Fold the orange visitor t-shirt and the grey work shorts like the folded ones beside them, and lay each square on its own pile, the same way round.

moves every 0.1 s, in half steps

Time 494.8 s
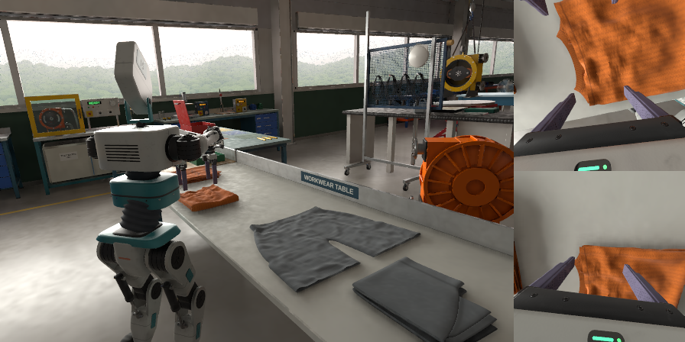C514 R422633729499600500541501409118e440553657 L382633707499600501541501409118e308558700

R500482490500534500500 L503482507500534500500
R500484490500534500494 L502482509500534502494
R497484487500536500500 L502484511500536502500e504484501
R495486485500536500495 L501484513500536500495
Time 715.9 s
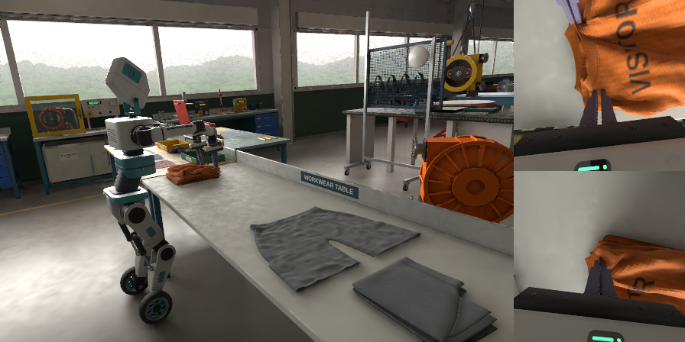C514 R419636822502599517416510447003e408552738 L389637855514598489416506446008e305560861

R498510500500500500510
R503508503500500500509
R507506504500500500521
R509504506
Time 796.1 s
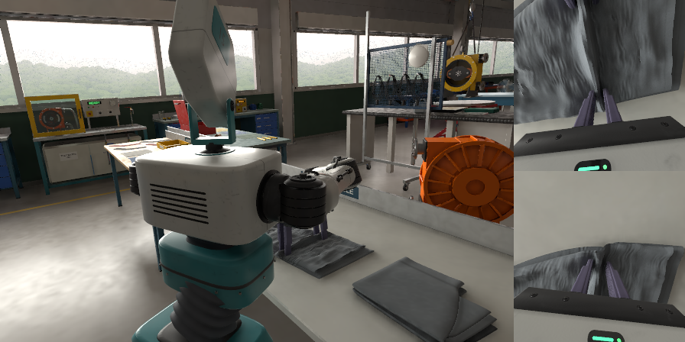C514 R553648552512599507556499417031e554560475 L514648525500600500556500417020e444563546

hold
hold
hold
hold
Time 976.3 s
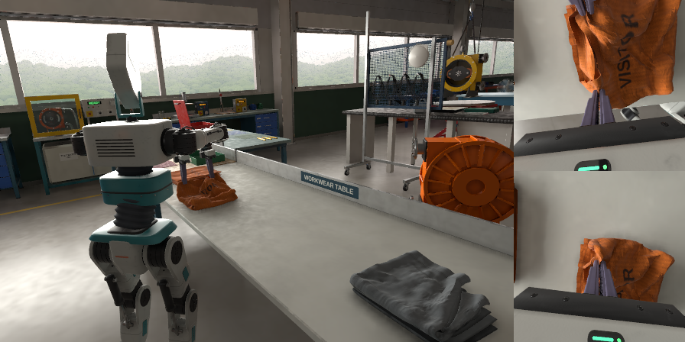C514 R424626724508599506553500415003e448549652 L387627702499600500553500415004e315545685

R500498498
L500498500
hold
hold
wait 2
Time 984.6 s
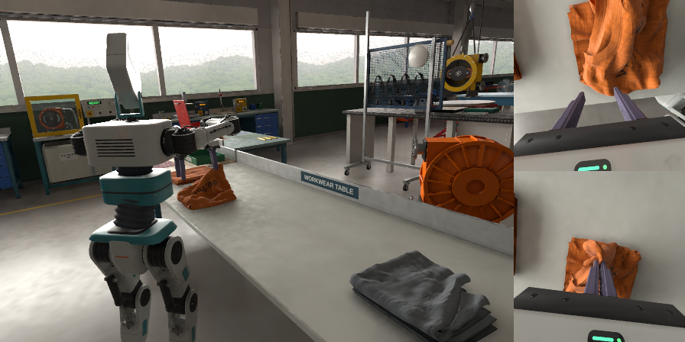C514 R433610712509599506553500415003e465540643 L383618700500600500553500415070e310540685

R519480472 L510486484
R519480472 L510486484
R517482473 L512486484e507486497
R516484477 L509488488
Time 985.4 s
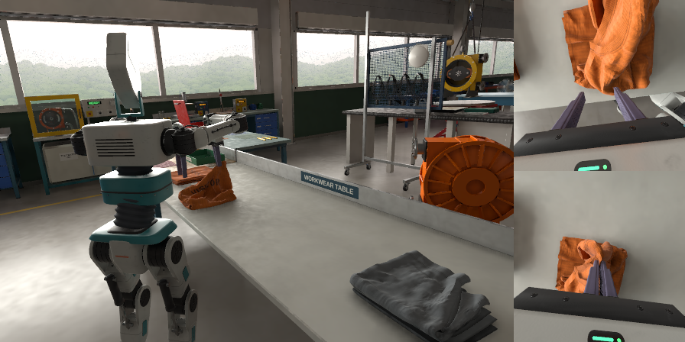C514 R439604703509599505553500415003e473537636 L387613695500600500553500415070e313537685

hold
L500500500
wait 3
L503502503
L507504506500500498496
L512508511501500496500
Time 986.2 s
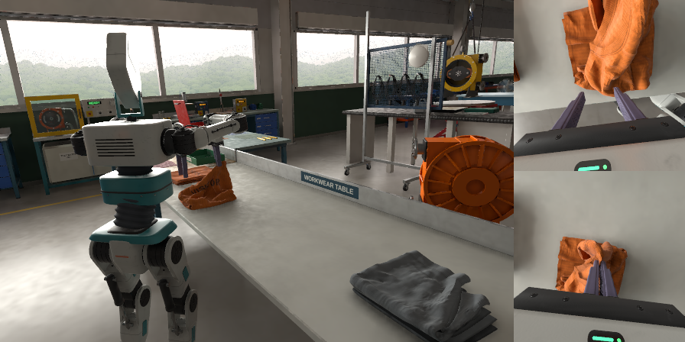C514 R439604704509599505553500415003e473537636 L388614696501600500553500415070e314537685

L516510518503500495492
L522514521503500495500
L527520525504500493496
L529524527506500491500
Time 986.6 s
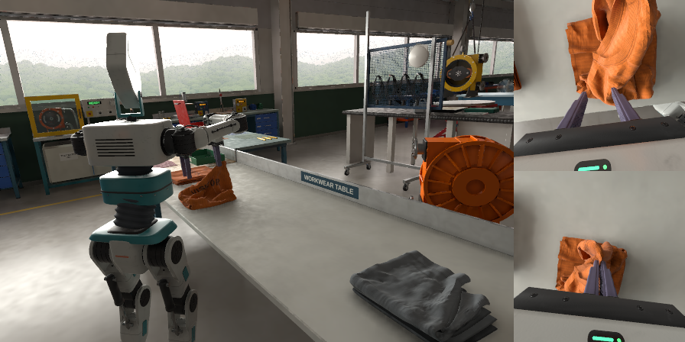C514 R439604704509599505553500415003e473537636 L393618701505600503553500415058e316540685

L527526527506500491496
L524528522506500491500
L523530518504500491496
L519530517504500491500
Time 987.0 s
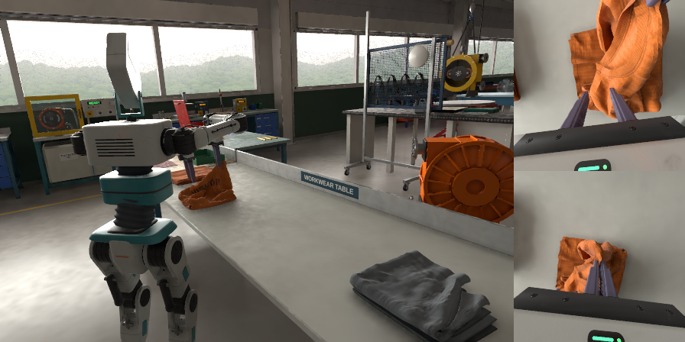C514 R439604704509599505553500415003e473537636 L398624706512599506552499415050e318545685

L514532511506500491500e498514501
L510532509e502510500
L509534506
R500498500 L509538504
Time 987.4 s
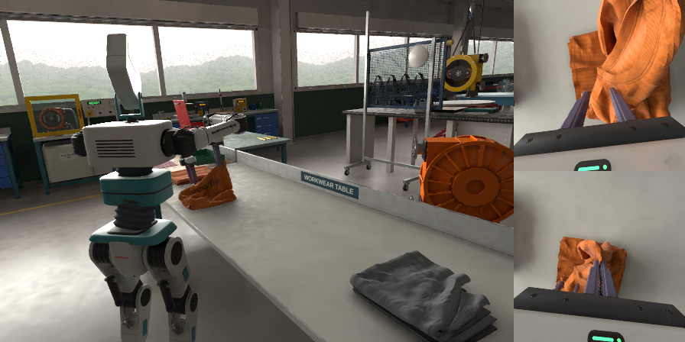C514 R439604704509599506553500415003e473538636 L401631708515599509553500415050e319548684

L507542504
L507542504
L505540503
L504534501
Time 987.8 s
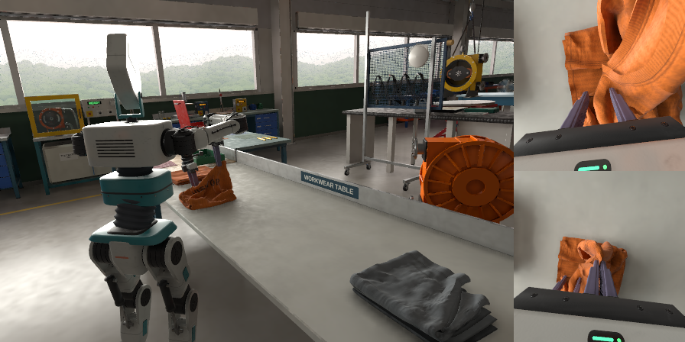C514 R439603704509599505553500415003e473538636 L402641708515599509552500415050e322554684

L502528500
L500520502
L500512500
L500504500
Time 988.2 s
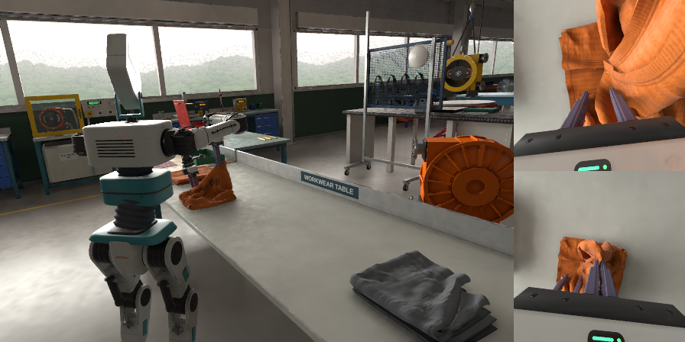C514 R439603704509599505553500415003e473538636 L402644708515599509552500415050e322557683

hold
L500500500500500500490
hold
hold
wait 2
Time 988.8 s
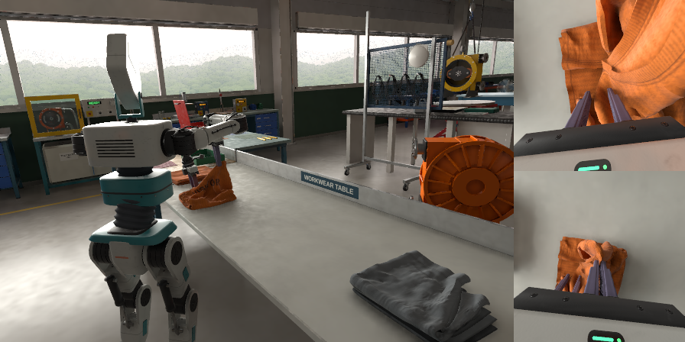C514 R439603704509599505553500415003e473538636 L402644708515599509552500415040e323557683

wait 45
L500500500500500500490
L500500498
L501500496500500500490
L503500497
L503500497500500500490
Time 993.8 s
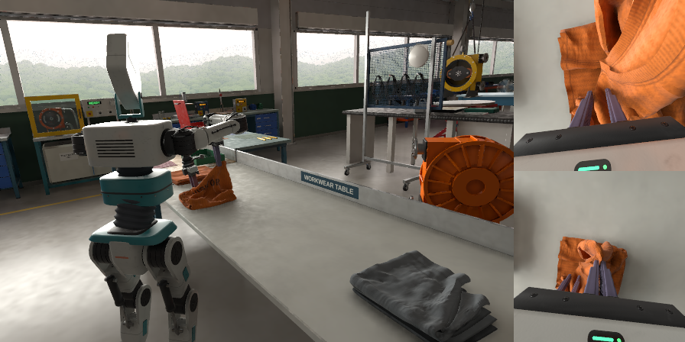C514 R439603704509599505553500415003e473538636 L402644708515599509552500415030e323557683

L503500497500500500490
L501500496500500500490
L501500496500500500490
L503500497500500500490
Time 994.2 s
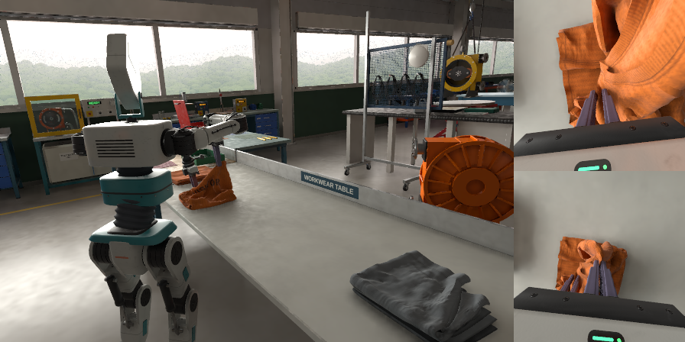C514 R439603704509599505553500415003e473538636 L403644707515599509553500415010e323557683

L503500497500500500492
L503500497500500500495
L503500497
L503500495
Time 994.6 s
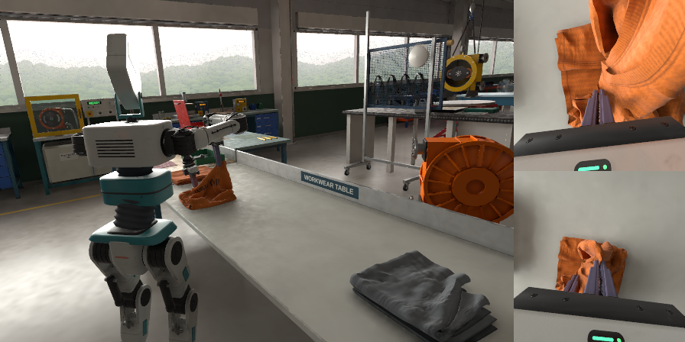C514 R439603704509599505553500415003e473538636 L403644706515599509553500415003e323557683

hold
L501500496
hold
hold
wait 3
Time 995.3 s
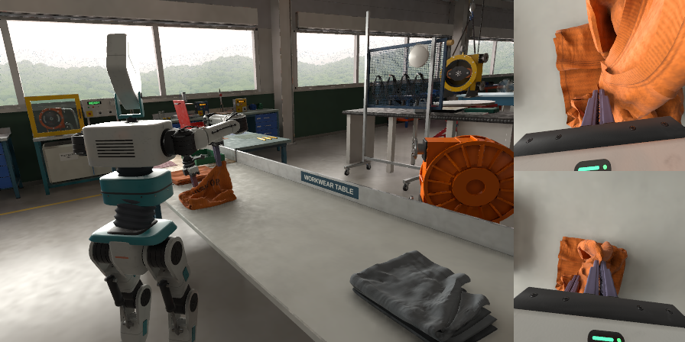C514 R439603704509599505553500415003e473538636 L404644705515599509552500415003e323557683

L500496500
L500492498
L499484496500500502500e502484500
L497476493e500478502
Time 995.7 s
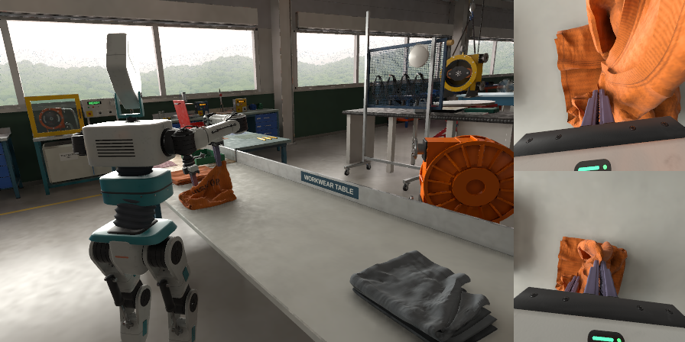C514 R439603704509599505553500415003e473538636 L404641705514599509553500415003e323555683

L498468491498500501500
L496464489497500503500
L496458489
L495458485497500503500
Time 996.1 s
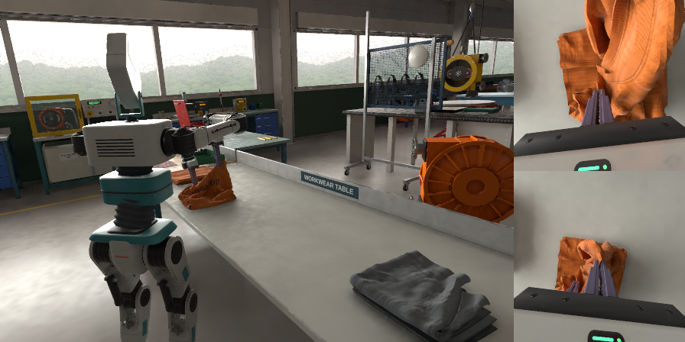C514 R439604704509599505553500415003e473537636 L403633702513599508552500415003e323551683

L496458483497498503500
L496460481497500505500
L494460480
L495462476497500503500e500474500
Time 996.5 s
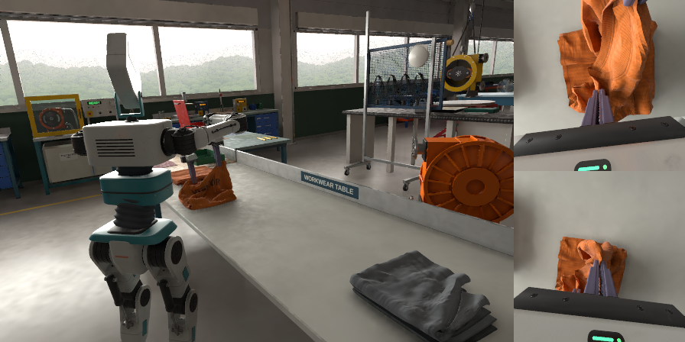C514 R439603704509599505553500415003e473537636 L402624698510599506553500415003e322546684

L495462476497500505500e507470497
L498464473497500505500
L498464473497500503500
L497464470497500503500
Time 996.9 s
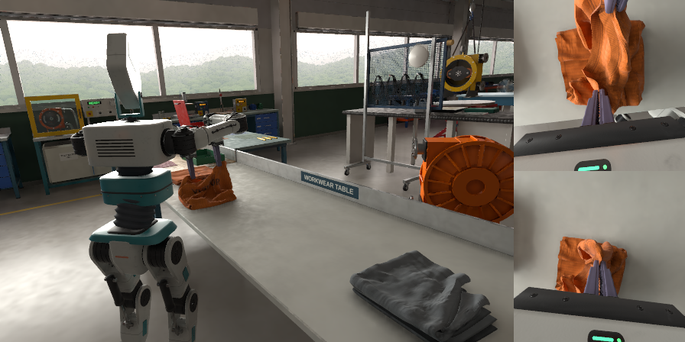C514 R439604704509599505553500415003e473538636 L401616692507600504553500415003e323540683

L495466470497500503500
L497470469497500505500
L498474475
L499480477
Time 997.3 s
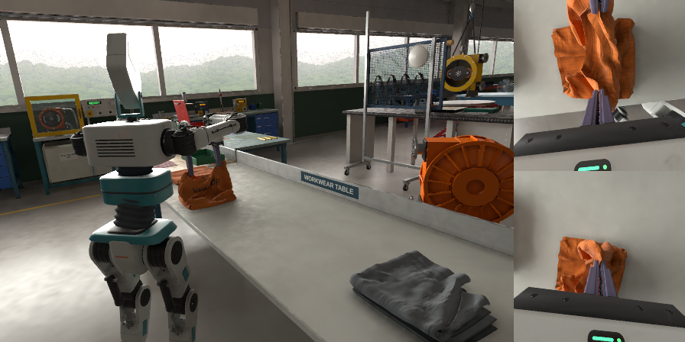C514 R439603704509599505553500415003e473538636 L401610686504600502553500415003e323536683

L497486485500500502500
L498492491
L501496496498500501500
hold
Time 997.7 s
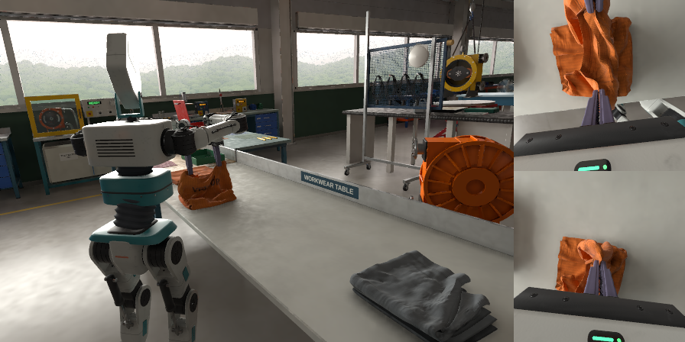C514 R439603704509599505553500415003e473538636 L400608684503600502553500415003e323535682

hold
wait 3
R500498498 L501496496
R501494496 L502492492
R504490493 L501482486
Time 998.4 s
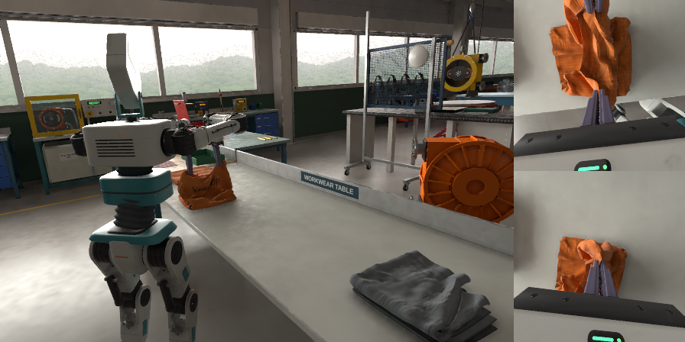C514 R439603703509599505553500415003e473537636 L401608684503600501553500415003e324535682

R506486491 L503476480500500502500
R508482485498500501500 L506470475
R510480482 L509468471500500502500
R511480480 L509468469500500502500e512474491
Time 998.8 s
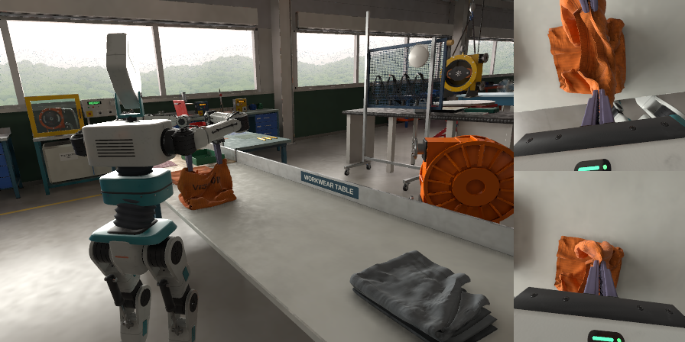C514 R440599700508600505553500415003e475536634 L402601678502600501553500415003e326531681

R511480478 L510470467
R514480475500500502500 L510472465500500502500
R516480475 L513474464497500503500
R519480474 L514474464
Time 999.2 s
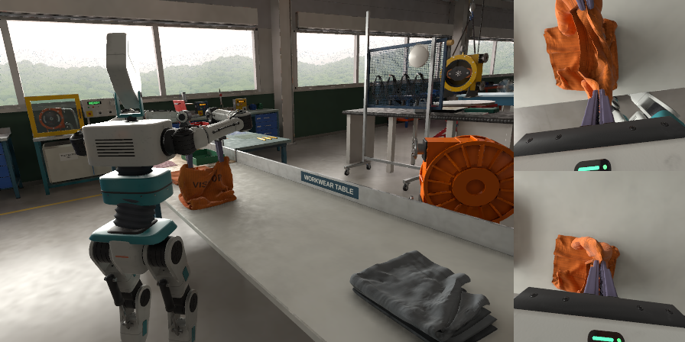C514 R443595695507600505553500415003e479534629 L404595671500600501553500415003e329527679

R519480470498500501500 L514478464
R520480466 L515480462
R520480466 L517480463
R520484468498500501500 L516484465
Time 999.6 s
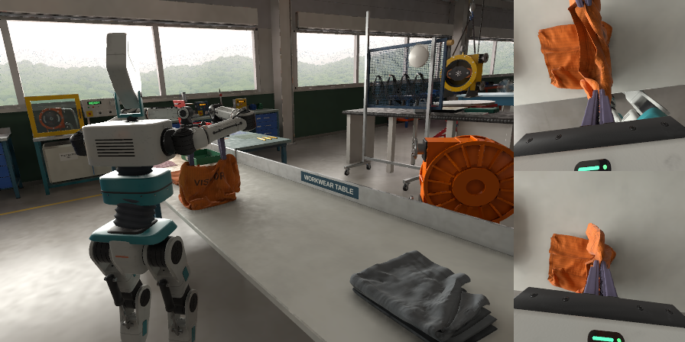C514 R448591688507600504553500415003e484533623 L408590663500600500553500415003e334524676

R519488472 L513488470
R513490480 L511492480
R507494487 L507496489
R503498495
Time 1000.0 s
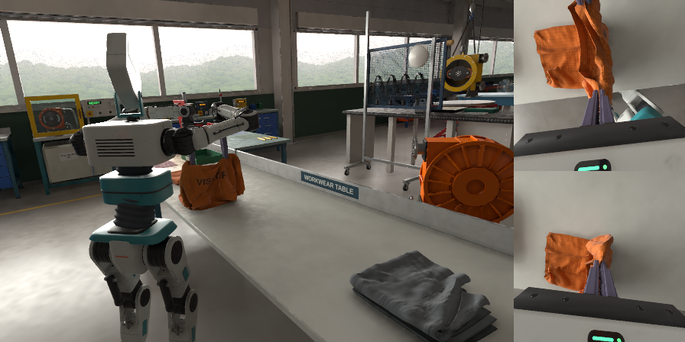C514 R451588683506600503553500415003e486533618 L410589658500600500553500415003e337523674

L500500498
hold
hold
hold
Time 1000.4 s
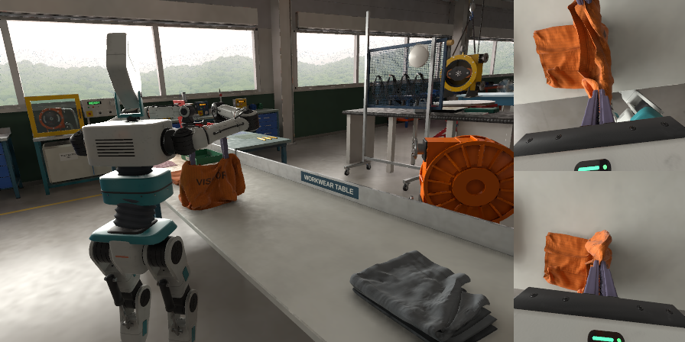C514 R451588683506600503553500415003e486533618 L410589658500600500553500415003e337523674

hold
L498500501
R498500501 B500500498
R497500503 B500500496
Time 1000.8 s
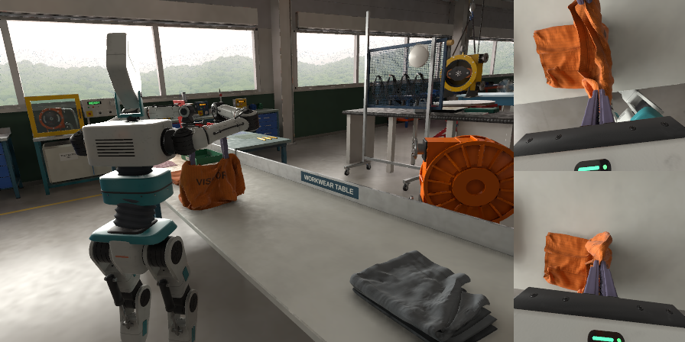C514 R451588683506600503553500415003e486533618 L410589658500600500553500415003e337523675

R497500503 L498500501 B500500495
R495500503500498500500 L497500503500498500500 B500500494
R492498506 L495500505 B500500492
R492498508500498500500 L493500504500498500500 B500500491
